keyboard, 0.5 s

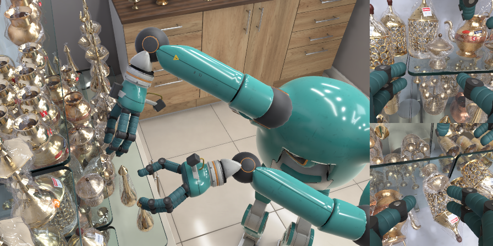R -163 545 487, -41 77 -49, 45 -30 -84, 40, tips 0 -29 145, 12 28 147, -12 28 147. L -90 627 425, -98 10 -17, -17 0 99, 66, tips 0 42 145, 12 -41 146, -12 -40 146. Camera 670, 0 70 71, 100 0 0

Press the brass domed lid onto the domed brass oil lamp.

R> d13 r4 w15 L> d1
